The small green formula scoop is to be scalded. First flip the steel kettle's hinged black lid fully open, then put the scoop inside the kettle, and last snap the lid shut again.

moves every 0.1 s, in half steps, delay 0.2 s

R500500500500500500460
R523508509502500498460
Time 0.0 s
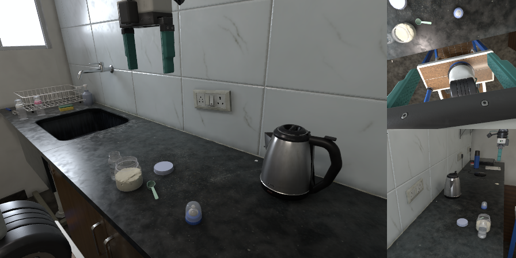C521 R477513367500600500574500433110

R557522520505500495460
R582532527508500491500
R592534531510498490500
R596536531512498490460
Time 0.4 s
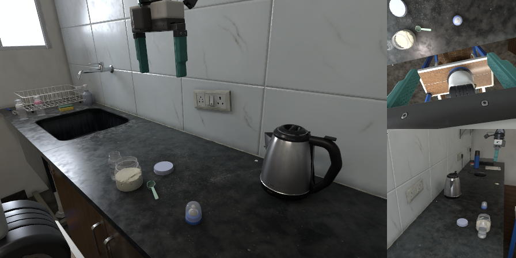C521 R485516370502600503574500433106

R598536532510500490460
R596536531511500488466
R595538533510498490500
R596534531510498490500
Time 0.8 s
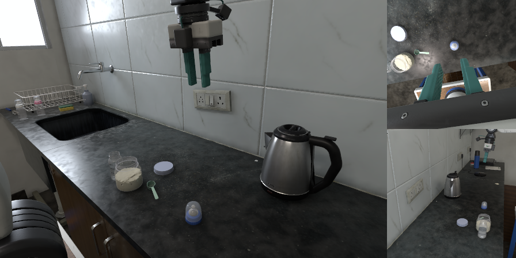C521 R506524377509599510575500434017

R598536532510500490500
R596536531513500488500
R595536533513500488500
R596534531510500490500
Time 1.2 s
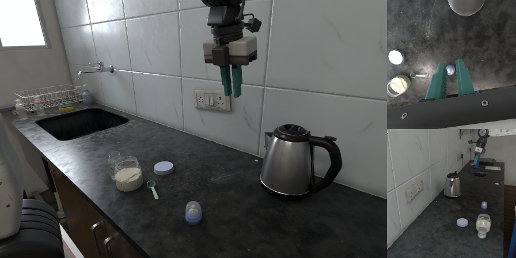C521 R527532384515597518575501434016

R596534531510498490500
R596534531510498490500
R593534533510500490500
R592534531510500490500
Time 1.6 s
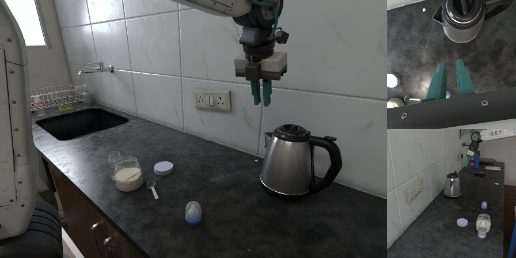C521 R548540391522594526576500435016

R586532529510498490500
R561522520508500491500
R527508509
hold
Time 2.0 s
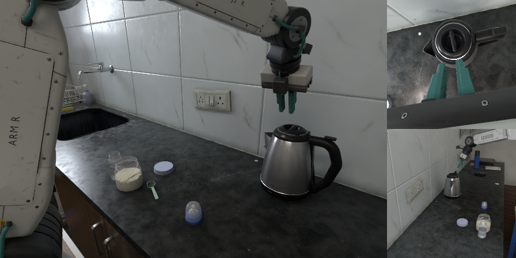C521 R565546397527591532576500435016

hold
R500502502
R508518510
R517534518
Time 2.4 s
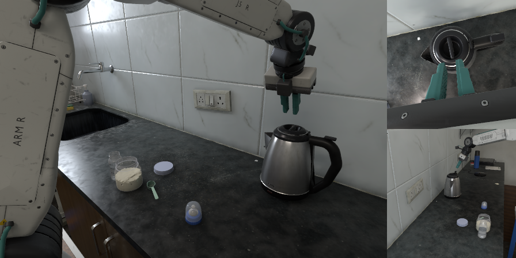C521 R569547398529590533576500435016

R522546525
R523548527
R520544522
R511532515
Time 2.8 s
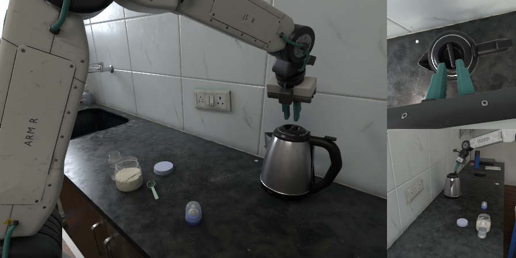C521 R572555403529590533576500435016

R506526509
R505524507
R503518505
R503514505
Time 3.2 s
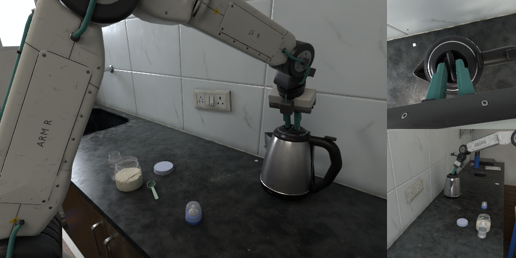C521 R575563406529590533576500435016

R502508502
hold
R498500500500502500484
hold
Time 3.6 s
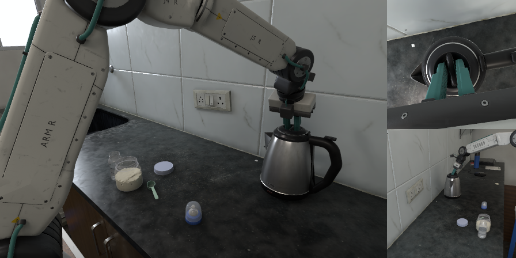C521 R575565407529590533576500435016

hold
hold
R500500500
hold
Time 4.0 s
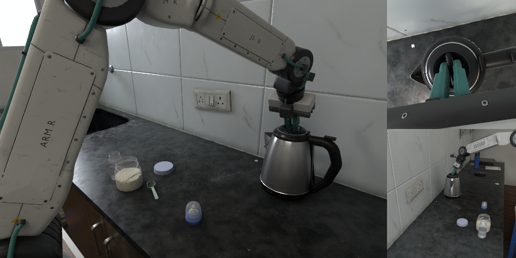C521 R575565406529590533575500434008

hold
hold
R500496500505500507500
R500492500512500513500
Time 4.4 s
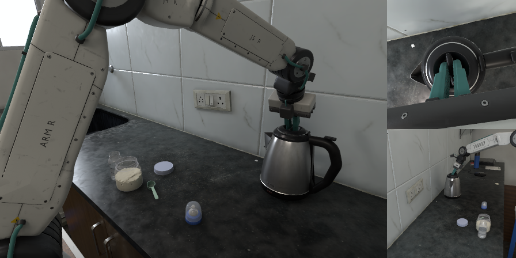C521 R575565406529590533575500434008

R500490500516500520500
R500488500520500524500
R502486498523500527500
R502484498525500527500
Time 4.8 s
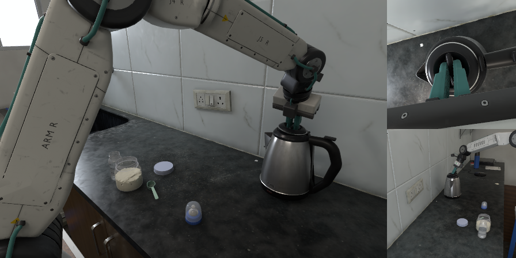C521 R575564407519589542575515435008

R503484496525500529500
R505484497525500529500
R505486495525500529500
R505486495525500527500
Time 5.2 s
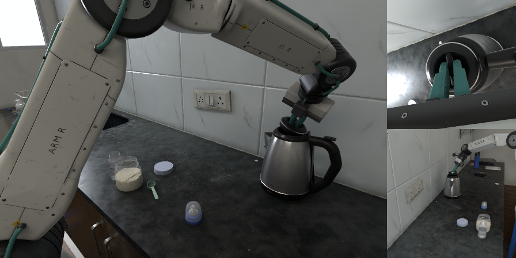C521 R576560406500582558568542440008

R505486495527500530500
R507488495527500530500
R507488493525500527500
R507490493525500527500
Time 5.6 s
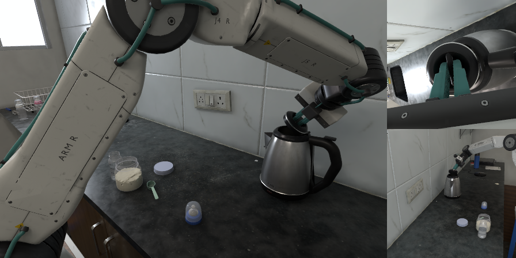C521 R577558405485569571558564449008

R507490493525500529500
R509490494527500530500
R509492494525500529500
R510492492525500527500
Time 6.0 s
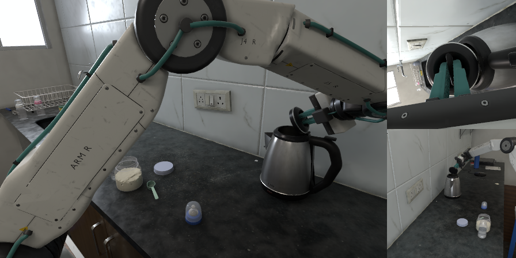C521 R579555403471547583540585466008

R507494493525502527500
R509496494525502527500
R507496493522500525500
R507498495518500520500
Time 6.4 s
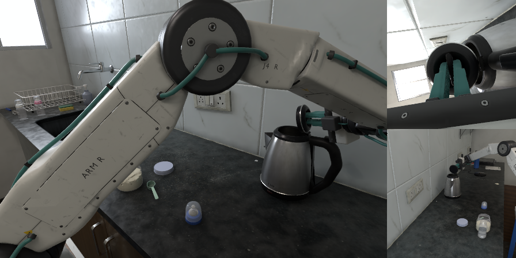C521 R581553401463524590520596483008

R505498497513500515500
R502500498508500510500
R500500500503500505500
hold
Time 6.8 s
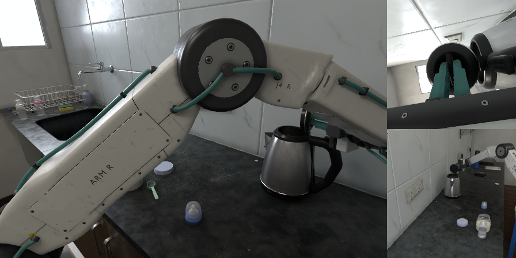C521 R583553400461507592506600495008

hold
R500500502502500502510
R500500502502500502508
hold
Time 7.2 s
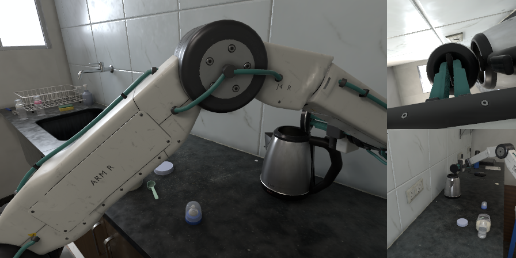C521 R583553400461506592505600495008

hold
hold
hold
R506498489
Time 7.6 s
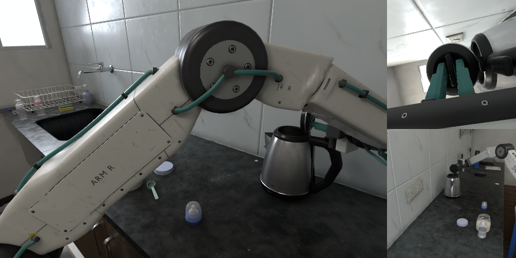C521 R583553400461506592505600496016

R518496471
R516492450498502502500
R500486439493504505500
R474484436485508511534
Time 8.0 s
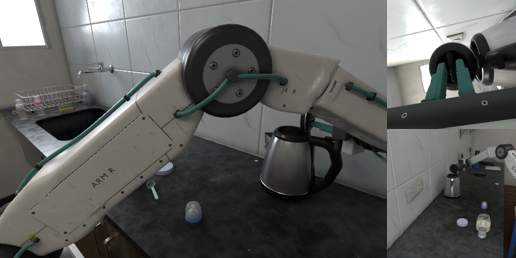C521 R585553396461506592504600496016

R444488444478512518500
R424502464474512519500
R416524489471512521500
R415538505471514521500
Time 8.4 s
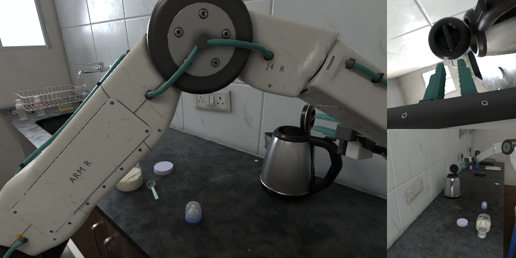C521 R577550383467514593494598483036

R414540511471514521500
R414544511471514521500
R414544509471514521500
R414542509471512521500
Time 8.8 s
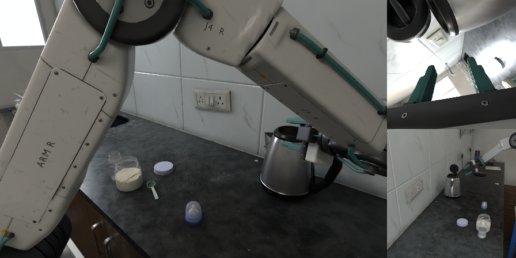C521 R559558384473529592475590465050

R414542509471512521500
R414542509471514521500
R414540509471514521500
R413542509471514521500
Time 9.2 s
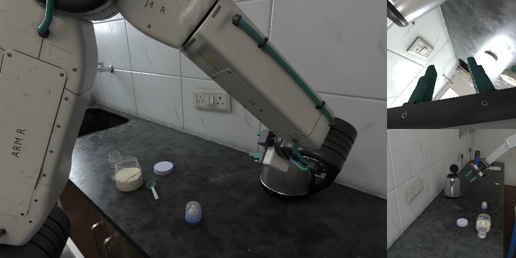C521 R540568386477544587457576450050

R413542507471514521500
R413540507473514521500
R413540507473512521500
R413542507471512523500
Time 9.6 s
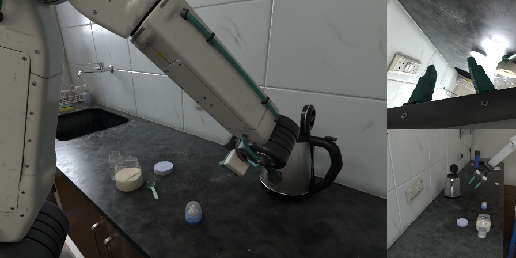C521 R521577388478558578441556442050

R413542507471514521500
R411540509471514521500
R411538507473514521500
R413540507473514521500
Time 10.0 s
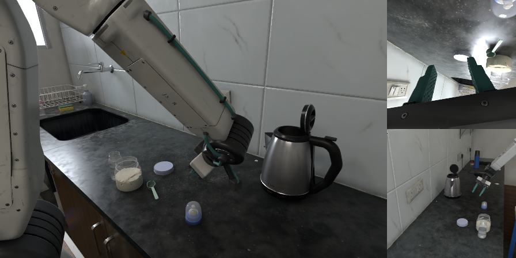C521 R501586389476570567427532440050

R411540507473514521500
R411540507471514521500
R413536505473512521500
R434528505480510516500
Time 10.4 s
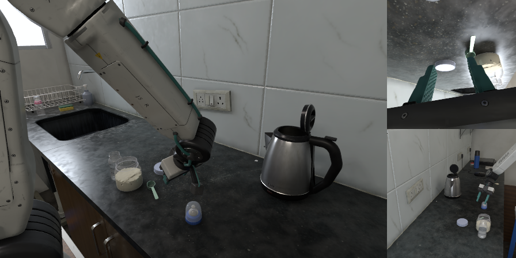C521 R481595391470579554418508444050

R469514502490506508500
hold
hold
hold
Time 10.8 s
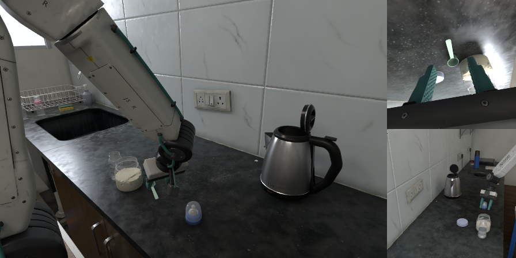C521 R470600391466582546414493449050

R491516515500498500474
R482534527
R479544533
R480544531
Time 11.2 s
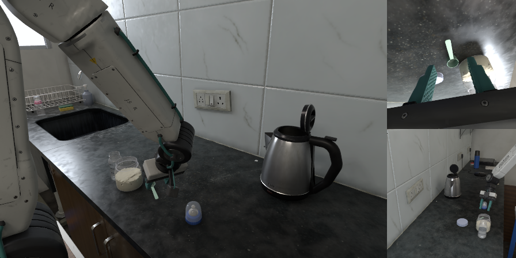C521 R469603393466582546415493448050

R485538524
R491528513
R495520505
R497516504
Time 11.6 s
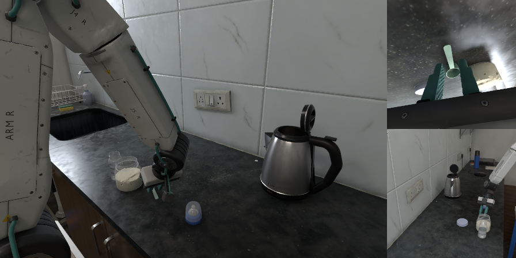C521 R465612399466582546415493448024

R500510502
R500504500
hold
R500498500500500500483
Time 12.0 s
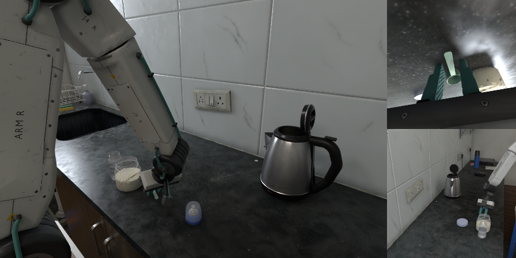C521 R465615400466582546415493448024

hold
R500500500
hold
hold
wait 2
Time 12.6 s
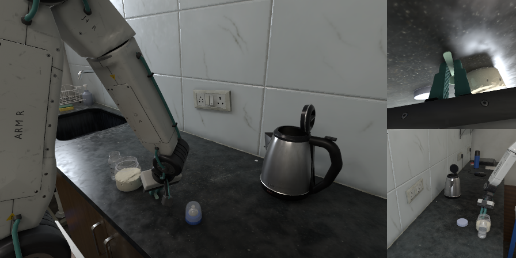C521 R465614400466582546415493448009

hold
R500476500
R504450501
R518430502495498497500
R534424503487496491500
R554424507482494486500
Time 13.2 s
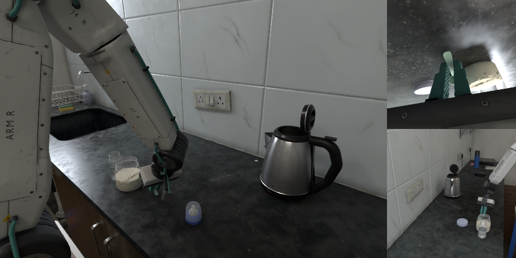C521 R465609400466582546415493449009

R569430510477492483500
R580434510475492483500
R582434510473492482500
R584438511473492482500
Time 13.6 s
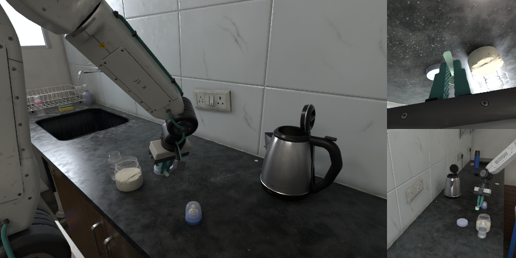C521 R476593401472590534416494446009

R586438511473492480500
R586440509473492480500
R586442511473492480500
R589444512475490481500
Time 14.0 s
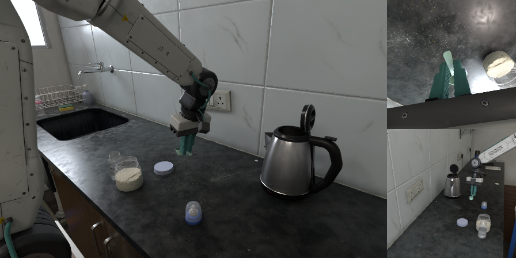C521 R495579403484598514419495442009

R589444512475490481500
R591448512473492480500
R593450513473492480500
R595452513473492482500
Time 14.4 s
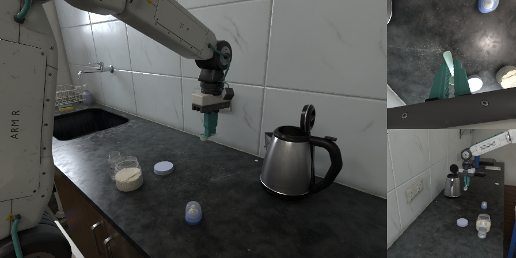C521 R514566406498600494422495437009

R597454513473492480500
R599458514473490480500
R599458514473490480500
R601464514473492480500
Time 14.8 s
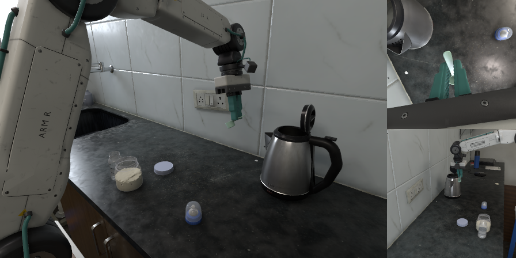C521 R535555409513596474425492434009

R601466516473492480500
R599472516475490483500
R589478514478492485500
R553488509486494489500
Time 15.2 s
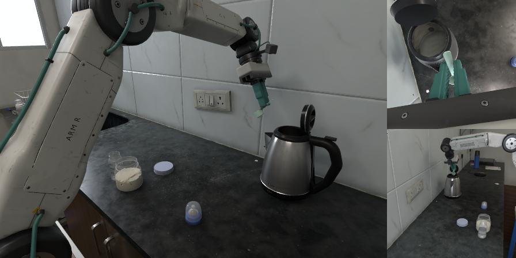C521 R554547412526588459428490432009

hold
R500498500
hold
R501502496
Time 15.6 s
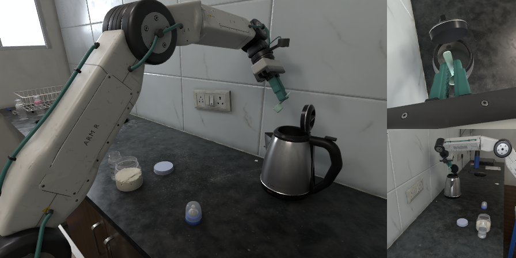C521 R569543415536579450430487430009

R509516484495500493500
R520532471488498487500
R525548468488498487500
R521556467494498491500
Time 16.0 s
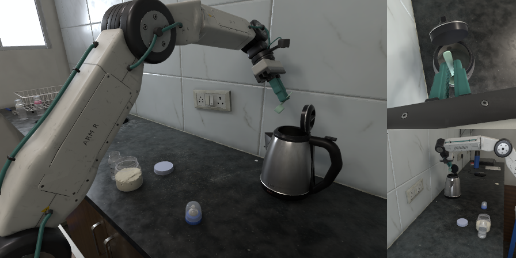C521 R570544413538577449430488430009

R511564476504500501500
R503564486516502511500
R499560494523504519500
R497552493526504522500
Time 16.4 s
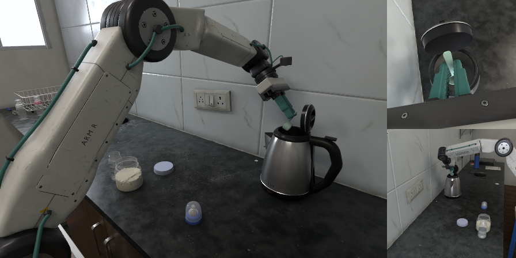C521 R574556407543573446430489429009

R499550494526502524500
R502546490524502521500
R506546489519502516500
R509540487513502509500
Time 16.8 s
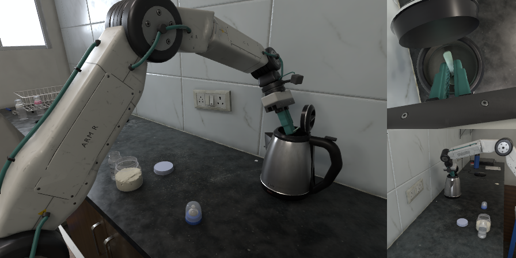C521 R574569405529587460430491429009

R506532491
R504522493500500500511
R500512498
R500504498
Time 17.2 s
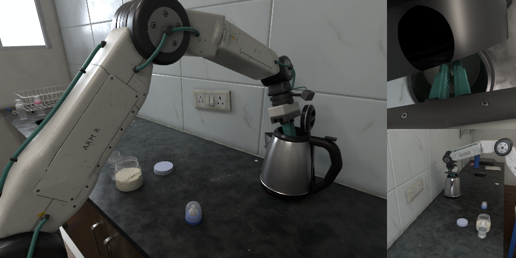C521 R576577403522592468429492430009

hold
hold
hold
hold
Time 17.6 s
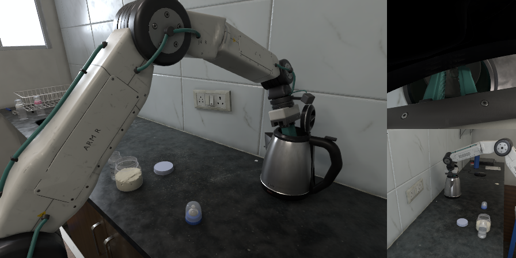C521 R576579402522592468429492430020

hold
R497478505
R494454511
R493438513
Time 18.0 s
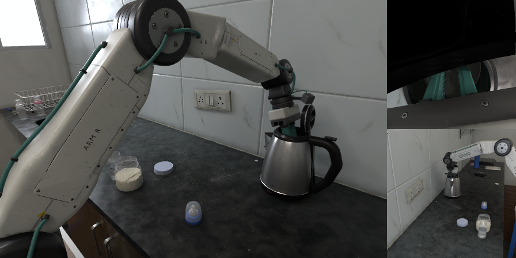C521 R576579402522592468429492430020

R495430513502498500500
R494414509506496499500
R497404504508496500500
R500398502510494500500
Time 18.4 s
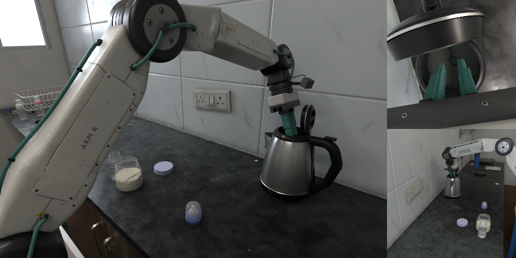C521 R575567405522592469430493429020

R504402499512494502500
R525418478513494505500
R547446458513496509500
R557480450512498511500
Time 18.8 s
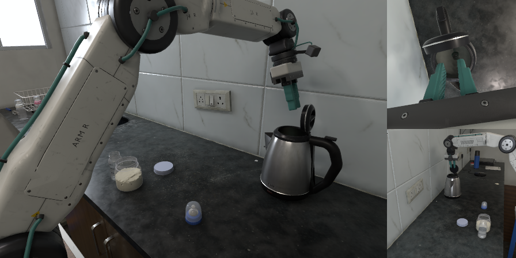C521 R575545405523595477433498426020

R551510457510500510500
R527534475508500510500
R503544496507500507500
R480532516505500505500
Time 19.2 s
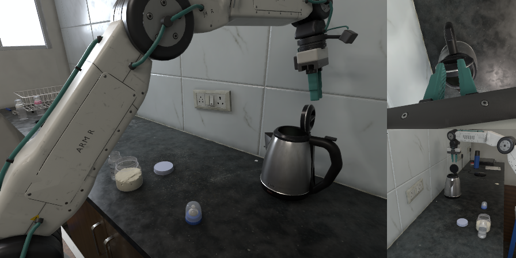C521 R586539396516598486435500424020

R468514526504500503500
R460510535505500505500
R458520538507500507500
R453530542508500510500
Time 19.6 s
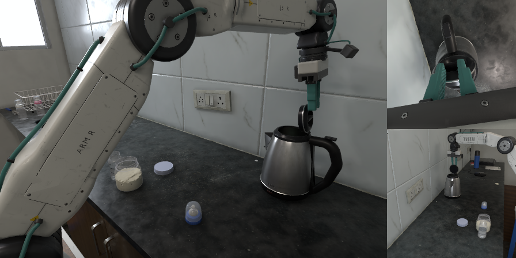C521 R583546398512599490435500424020

R451540543510500512500
R461550533510500512500
R478552520509500508500
R490542508505500505500
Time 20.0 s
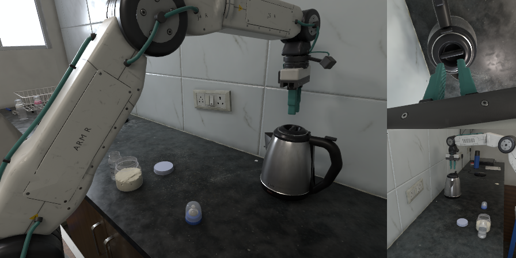C521 R573552407505600496435500424020

R498530502
R500520500
R500514500
R500508500
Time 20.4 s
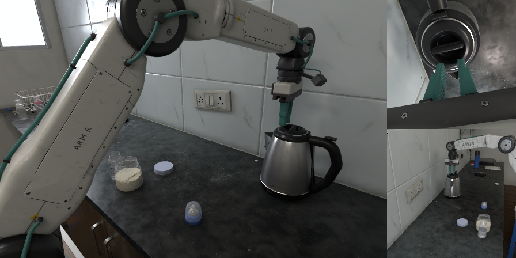C521 R570562410500600500435500424020

hold
hold
R496484497500500500540
R489458494500500500540
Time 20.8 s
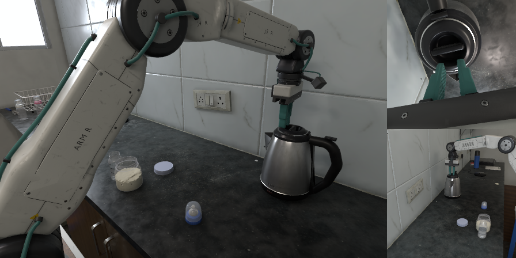C521 R570562410500600500435500424020

R478426485502500500540
R469414480500500500540
R459412471500500500540
R455426471500500500540
